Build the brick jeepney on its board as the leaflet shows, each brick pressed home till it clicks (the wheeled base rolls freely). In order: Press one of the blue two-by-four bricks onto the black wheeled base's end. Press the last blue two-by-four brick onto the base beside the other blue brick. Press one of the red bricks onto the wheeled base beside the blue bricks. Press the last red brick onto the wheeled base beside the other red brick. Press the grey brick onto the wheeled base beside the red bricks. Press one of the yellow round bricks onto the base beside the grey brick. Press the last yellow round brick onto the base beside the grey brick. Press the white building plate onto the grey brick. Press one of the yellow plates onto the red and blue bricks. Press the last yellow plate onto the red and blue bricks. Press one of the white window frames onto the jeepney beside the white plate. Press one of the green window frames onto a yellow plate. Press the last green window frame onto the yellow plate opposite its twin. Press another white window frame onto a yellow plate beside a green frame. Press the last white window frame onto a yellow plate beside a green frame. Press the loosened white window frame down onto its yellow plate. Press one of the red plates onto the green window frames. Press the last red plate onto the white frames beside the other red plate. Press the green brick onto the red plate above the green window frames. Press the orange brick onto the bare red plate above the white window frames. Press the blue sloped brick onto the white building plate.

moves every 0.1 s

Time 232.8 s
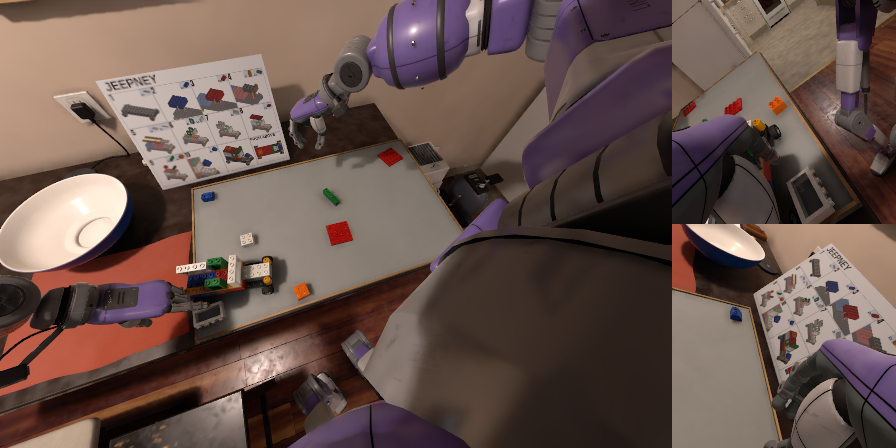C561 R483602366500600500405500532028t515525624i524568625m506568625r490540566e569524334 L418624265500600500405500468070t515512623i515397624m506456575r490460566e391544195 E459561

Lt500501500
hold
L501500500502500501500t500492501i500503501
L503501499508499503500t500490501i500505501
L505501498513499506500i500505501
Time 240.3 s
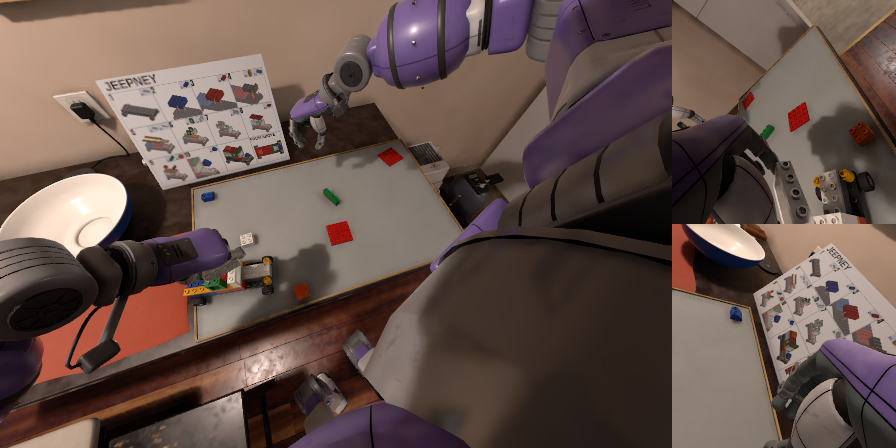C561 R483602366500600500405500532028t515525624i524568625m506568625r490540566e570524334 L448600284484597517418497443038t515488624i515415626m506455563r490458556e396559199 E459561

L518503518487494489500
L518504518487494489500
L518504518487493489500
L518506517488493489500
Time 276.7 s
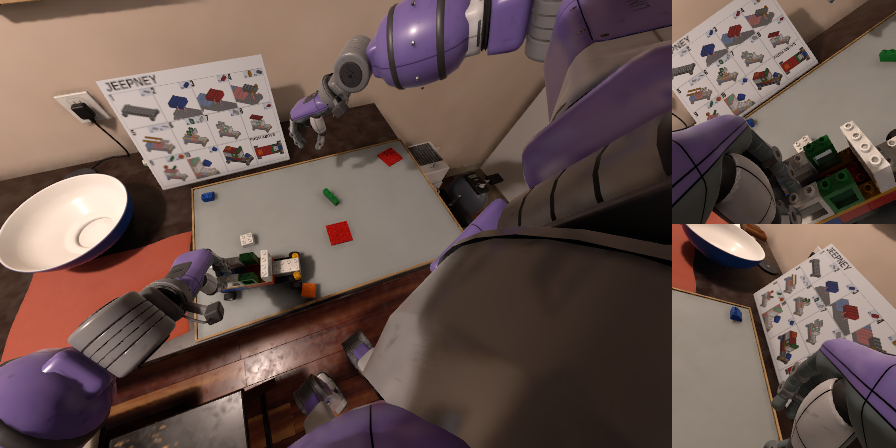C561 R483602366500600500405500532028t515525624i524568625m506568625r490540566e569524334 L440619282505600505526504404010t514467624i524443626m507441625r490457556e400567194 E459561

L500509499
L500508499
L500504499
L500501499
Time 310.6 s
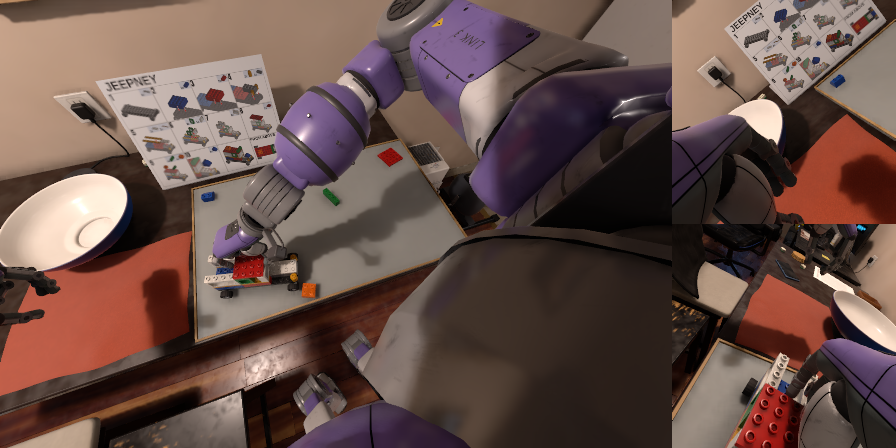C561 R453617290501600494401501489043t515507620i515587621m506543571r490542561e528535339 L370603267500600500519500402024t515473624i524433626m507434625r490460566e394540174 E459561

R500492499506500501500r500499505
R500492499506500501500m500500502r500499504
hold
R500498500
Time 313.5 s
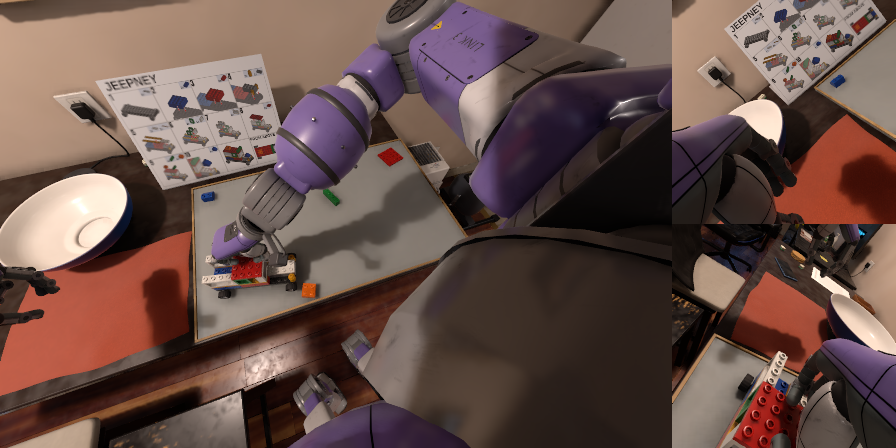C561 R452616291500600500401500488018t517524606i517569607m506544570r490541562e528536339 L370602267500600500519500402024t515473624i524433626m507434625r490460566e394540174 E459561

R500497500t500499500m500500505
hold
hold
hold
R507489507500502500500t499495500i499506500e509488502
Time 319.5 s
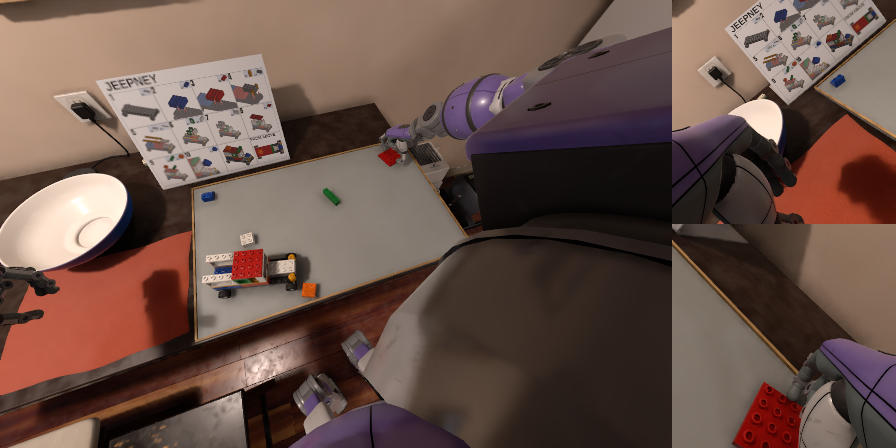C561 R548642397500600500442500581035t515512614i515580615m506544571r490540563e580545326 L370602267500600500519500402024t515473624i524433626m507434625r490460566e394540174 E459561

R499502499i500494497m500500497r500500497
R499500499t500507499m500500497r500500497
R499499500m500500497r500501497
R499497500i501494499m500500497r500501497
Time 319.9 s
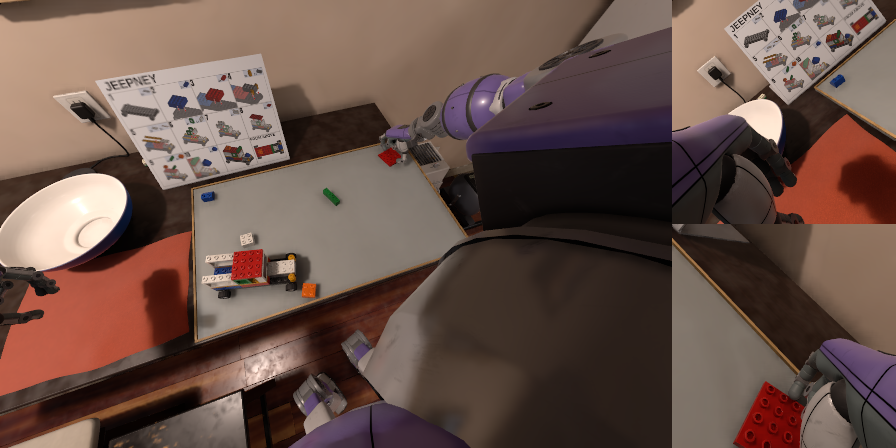C561 R548642396500600500442500581035t515512613i515580613m506544567r490541559e580545326 L370602267500600500519500402024t515473624i524433626m507434625r490460566e394540173 E459561

R500493500
R500490500m500500497r500501498
R500484500
R500481500
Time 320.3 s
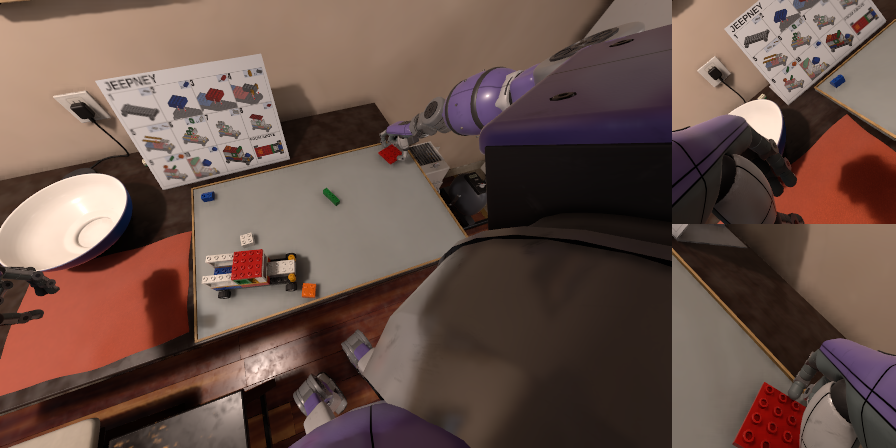C561 R548638396500600500442500581035t515512613i515581613m506544564r490542557e582541326 L370602267500600500519500402024t515473624i524433626m507434625r490460566e394540173 E459561

R501486500m500501499r500501499
hold
hold
hold
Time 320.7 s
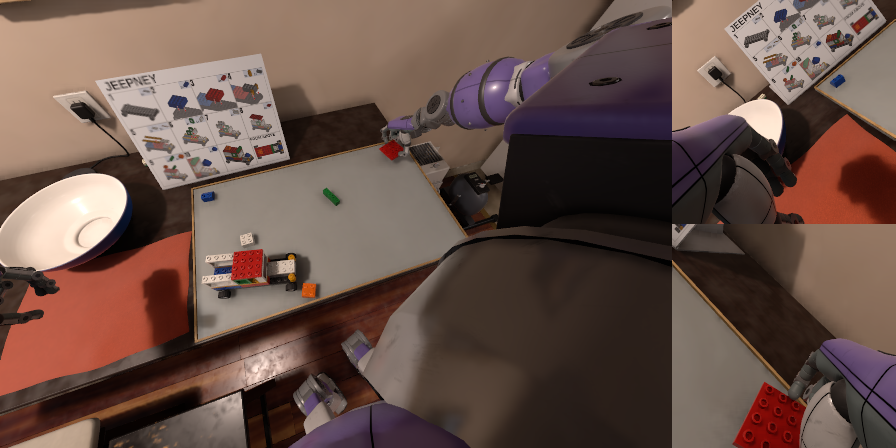C561 R548634396500600500442500581036t515512613i515581613m506545563r490543556e584539325 L370602267500600500519500402024t515473624i524433626m507434625r490460566e394540173 E459561

R489497490500493500500
R479494480500486500500
R474493475500483500500
R473493474499482500500
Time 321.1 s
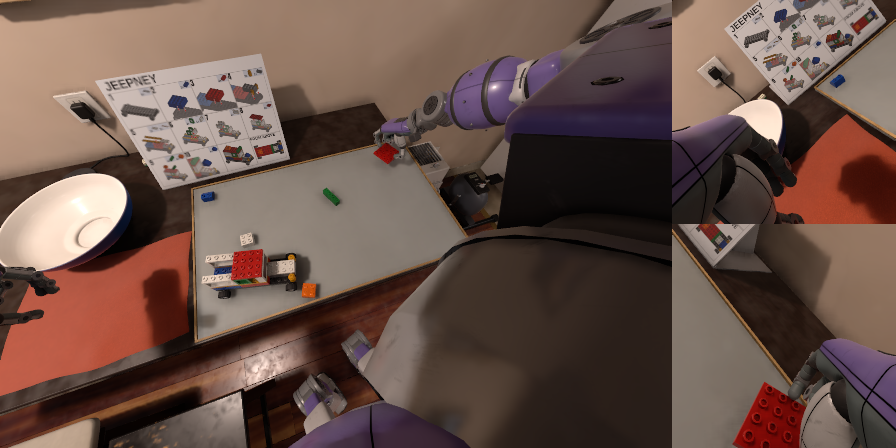C561 R541632390500600500429500571036t515512613i515581613m506545563r490543556e586537324 L370602267500600500519500402024t515473624i524433626m507434625r490460566e394540173 E459561

R472492474499481500500
R471492473499481501500
R471492473499481501500
R472493473499482500500
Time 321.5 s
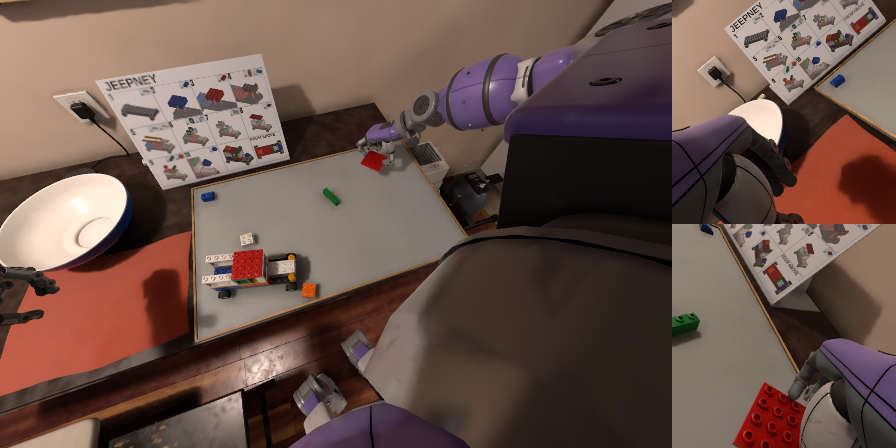C561 R529629378500600499412500548036t515512613i515581613m506545563r490543556e587536323 L370602267500600500519500402024t515473624i524433626m507434625r490460566e394540173 E459561

R472493474499482500500
R472493474499481500500
R472492473499481500500
R472492474499482501500
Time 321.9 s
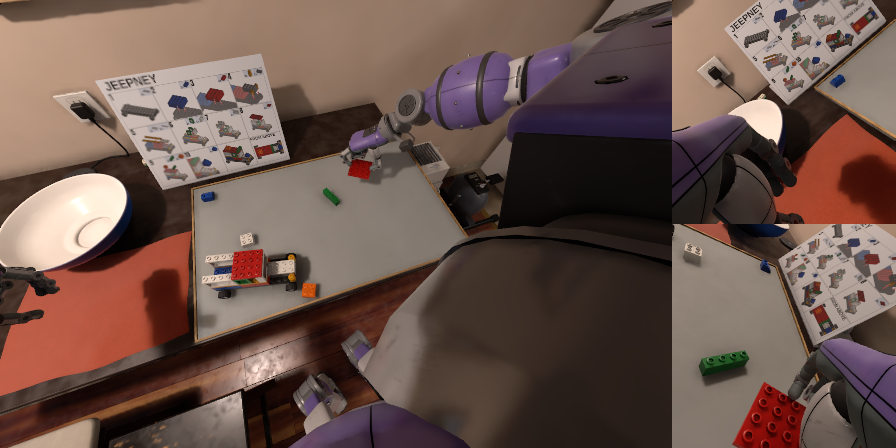C561 R517626367501600499402501522036t515512613i515581613m506545563r490543556e586536324 L370602267500600500519500402024t515473624i524433626m507434625r490460566e394540173 E459561

R472493474499482501500
R471493472499481500500
R472492473499481500500
R471492473499481500500e485501509
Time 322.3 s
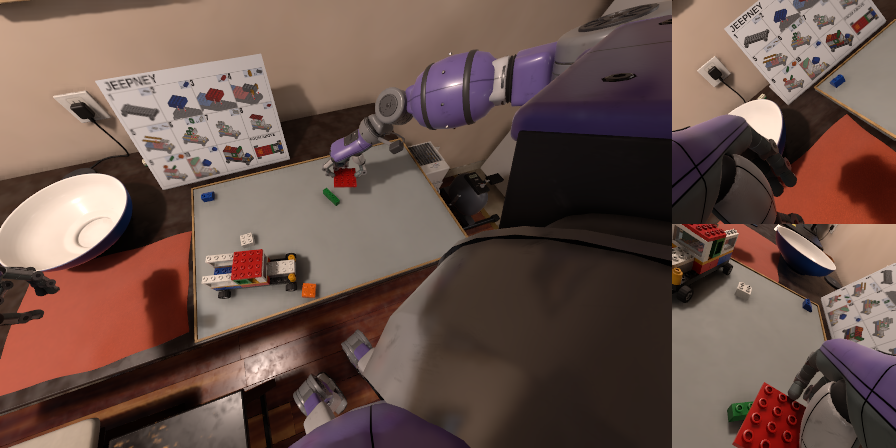C561 R505623355501600498400501495036t515512613i515581613m506545563r490543556e582537327 L370602267500600500519500402024t515473624i524433626m507434625r490460566e394540173 E459561

R472493474499482500500
R472493474499482500500
R472493473499481500500
R472492474499482500500
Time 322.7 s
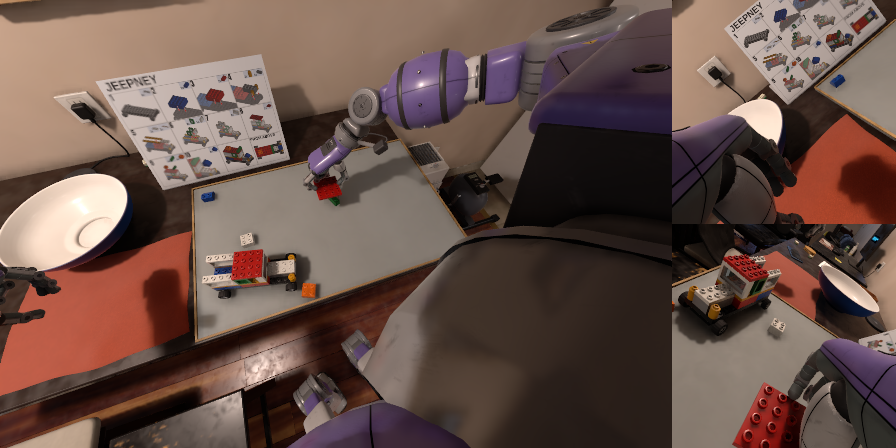C561 R493620344502600497405501468036t515512613i515581613m506545563r490543556e574539331 L370603267500600500519500402024t515473624i524433626m507434625r490460566e394540174 E459561

R472492473499482500500
R471492473500481500500
R472493474500481500500e471502511
R471493473499481499500
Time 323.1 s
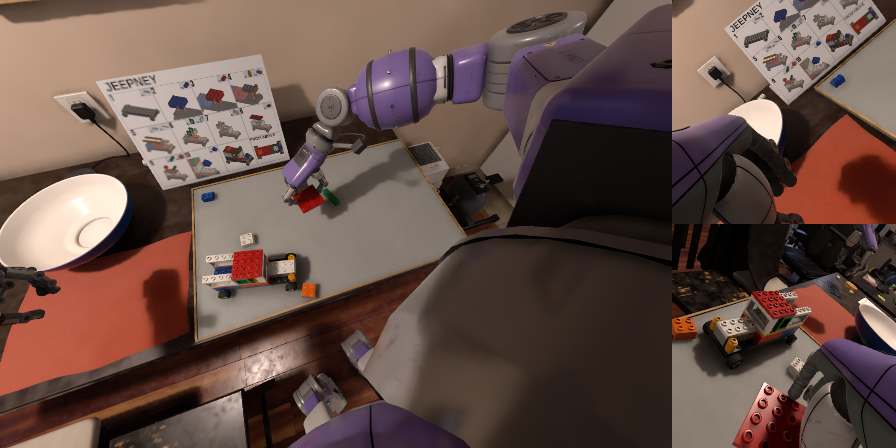C561 R481617332502600498418501443036t515512613i515581613m506545563r490543556e563541335 L370603267500600500519500402024t515473624i524433626m507434625r490460566e394540174 E459561

R472492474499482499500
R472492474500482500500
R472493474500482500500
R472493473500481500500e461501504
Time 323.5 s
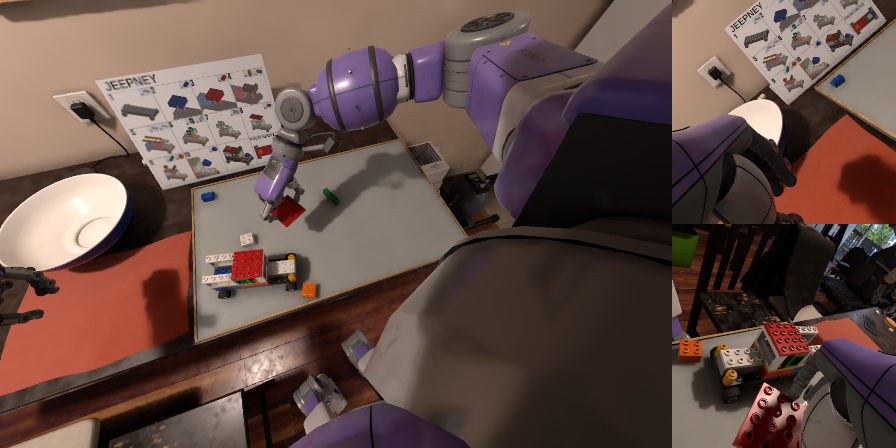C561 R469613321504600498436501423036t515512613i515581613m506545563r490543556e549542338 L370602267500600500519500402024t515473624i524433626m507434625r490460566e394540173 E459561

R472492472499481500500
R472493473499481499500
R472494473500482499500
R471494473500482500500
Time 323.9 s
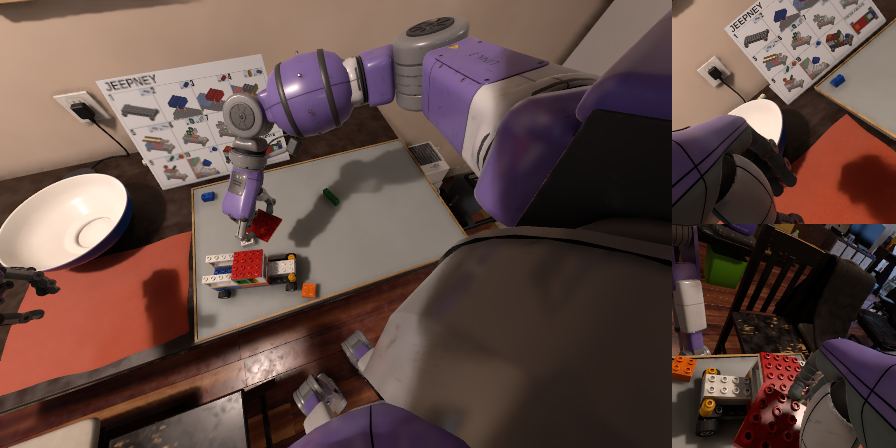C561 R457611309506600499461501408036t515512613i515581613m506545563r490543556e531543338 L370603267500600500519500402024t515473624i524433626m507434625r490460566e394540173 E459561

R472496474500482500500e456500491
R471497472500481500500e453500488
R472499473500482500500e454501485
R473502473500482500500
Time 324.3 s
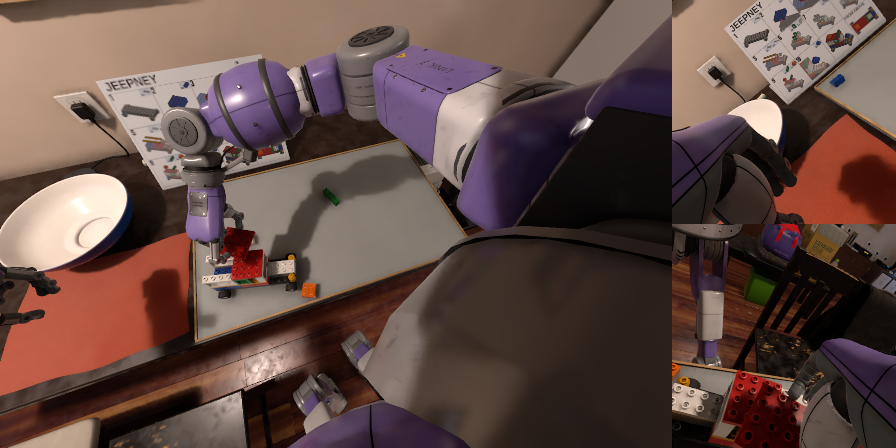C561 R445610298506600500487501401036t515512613i515581613m506545563r490543556e512544333 L370603267500600500519500402024t515473624i524433626m507434625r490460566e394540174 E459561

R474505476501483500500
R477510478500485500500
R485513485500490500500
R491514491500494500500
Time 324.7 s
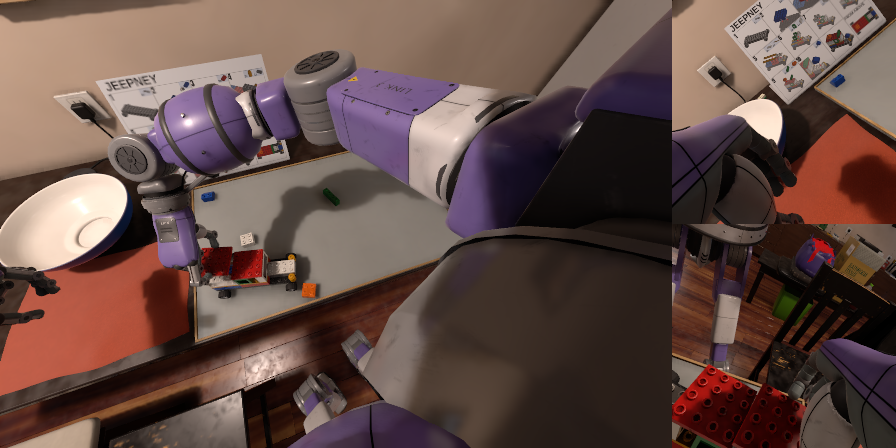C561 R436613289506600501509501400036t515512613i515581613m506545563r490543556e496547324 L370603267500600500519500402024t515473624i524433626m507434625r490460566e394540174 E459561

R496510497
hold
hold
hold
hold
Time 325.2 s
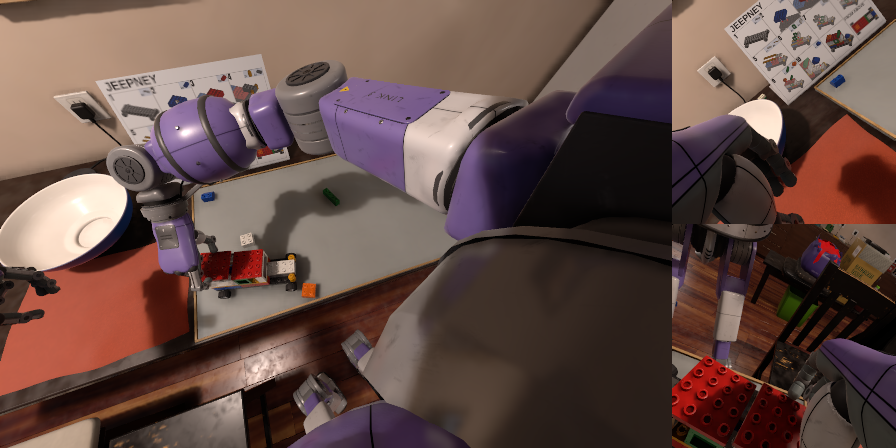C561 R434616288506600502511501401036t515512613i515581613m506545563r490543556e494549322 L370603267500600500519500402024t515473624i524433626m507434625r490460566e394540174 E459561

R501501500501499498500
R502502501501499496500
R501502500
R501502500
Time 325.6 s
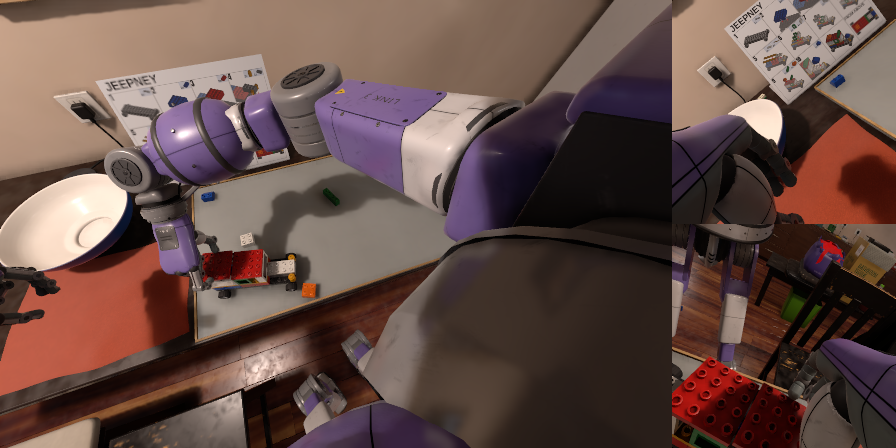C561 R435616288510600502511501401036t515512613i515581613m506545563r490543556e493549321 L370603267500600500519500402024t515473624i524433626m507434625r490460566e394540174 E459561

R501502500
hold
hold
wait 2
R500501500
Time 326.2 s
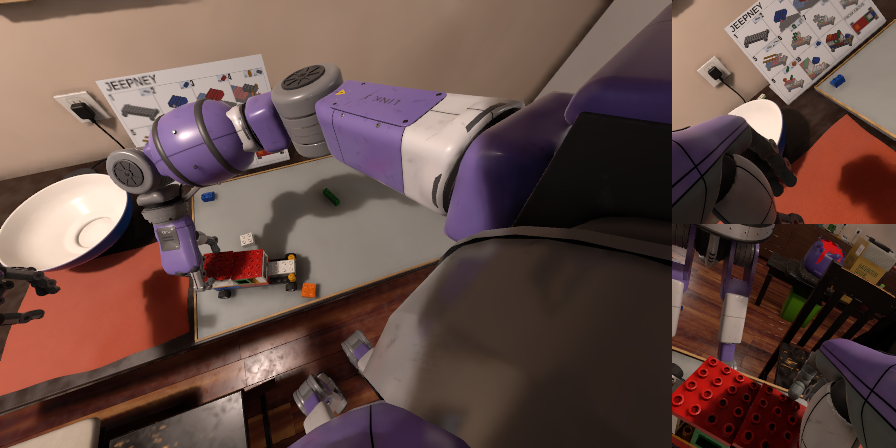C561 R435617288510600502511501401036t515512613i515581613m506545563r490543556e493549321 L370603267500600500519500402024t515473624i524433626m507434625r490460566e394540174 E459561

R499503500
R499503501
hold
R500500500
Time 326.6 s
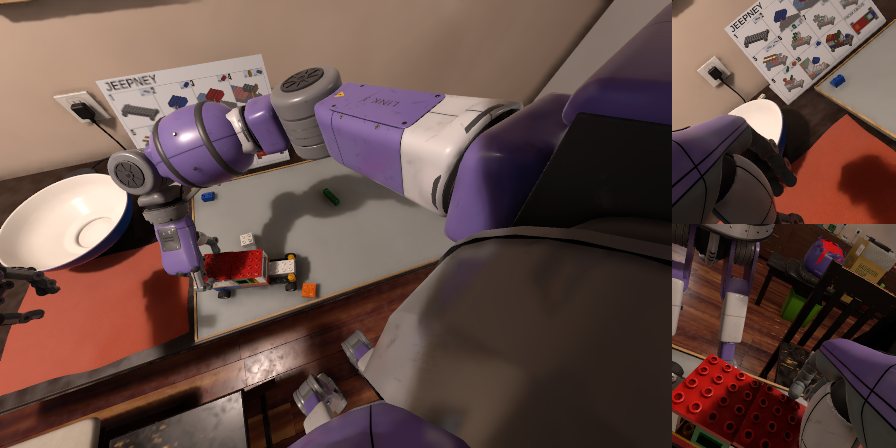C561 R435618288510600502511501401035t515512613i515581613m506545563r490543556e493550320 L370603267500600500519500402024t515473624i524433626m507434625r490460566e394540174 E459561

R501501499
R500501500
R500501501
hold
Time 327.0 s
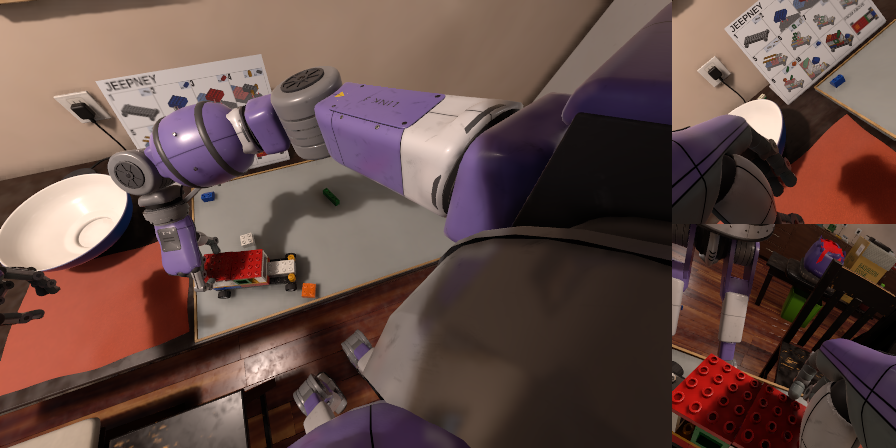C561 R435618288510600502511501401035t515512613i515581613m506545563r490543556e493550320 L370603267500600500519500402024t515473624i524433626m507434625r490460566e394540174 E459561

R500502500
R500503500
R500504500
hold
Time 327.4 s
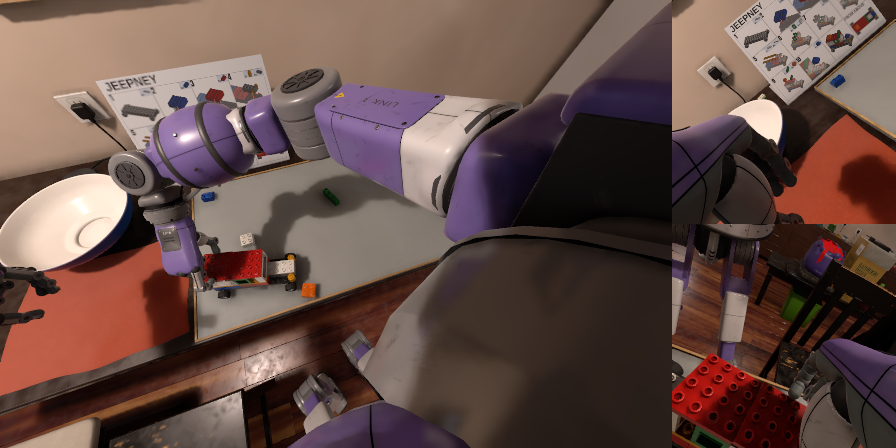C561 R435618288509600502511501401036t515512613i515581613m506545563r490543556e493550320 L370603267500600500519500402024t515473624i524433626m507434625r490460566e394540174 E459561

hold
hold
R500502500t501505499i501495499
R500500500t500502500i500498500
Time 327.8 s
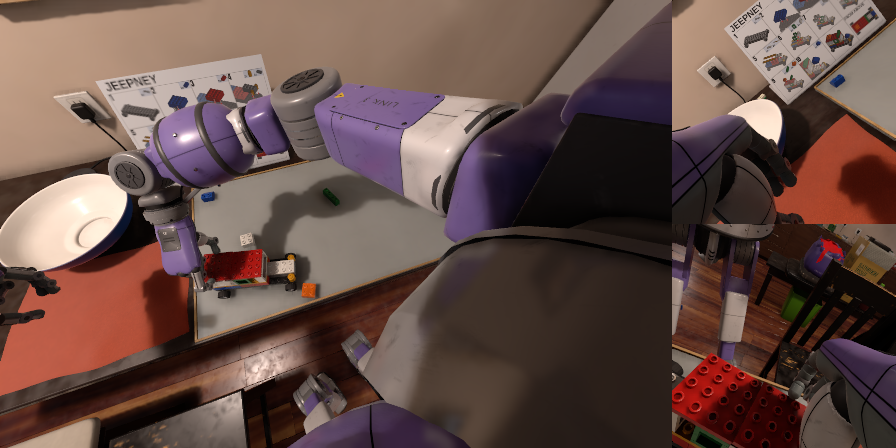C561 R435618288509600502511501401036t515512613i515581613m506545563r490543556e493550320 L370603267500600500519500402024t515473624i524433626m507434625r490460566e394540174 E459561

Rt500500501i500501501
Rt500499503i500502503
Rt500498504i500503504
Rt500496505i500503505
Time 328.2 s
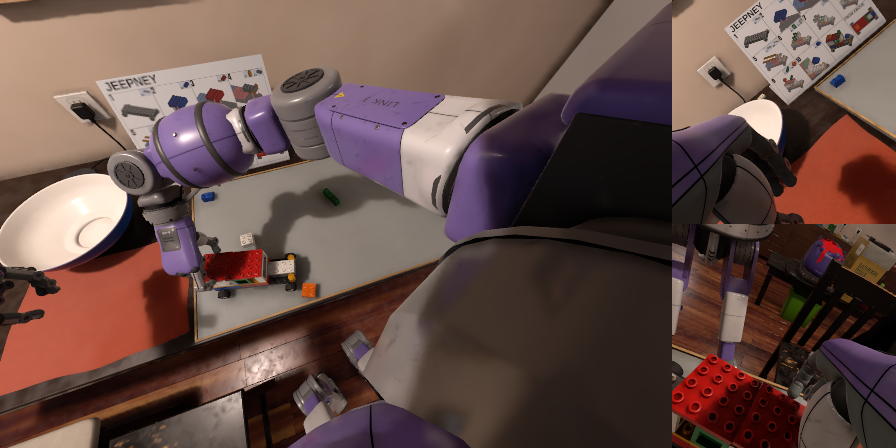C561 R435618288510600503511501401039t515510616i515584616m506545563r490543556e493550320 L370603267500600500519500402024t515473624i524433626m507434625r490460566e394540174 E459561

Rt500496505i500503505
Rt499497504i500502504
Ri500500502
Ri500500501m500499504r500499503
Rt501500499m500499506r500498506
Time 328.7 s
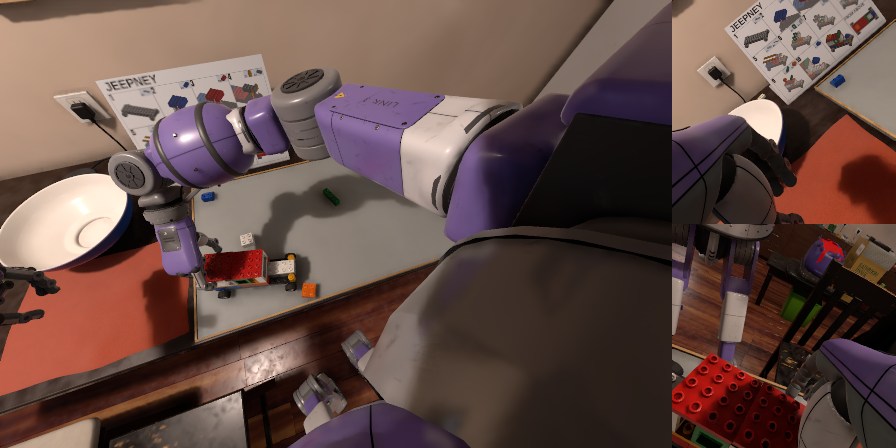C561 R435618288510600503511501401044t514507621i515586621m506544564r490543556e493550320 L370602267500600500519500402024t515473624i524433626m507434625r490460566e394540174 E459561

R500497500499500503500t501500499i500501500m500500506r500498508
R501494501499500505500m500500506r500499506e509494509
R502492501499500506500m500500505r500499504
R501492500498500506500
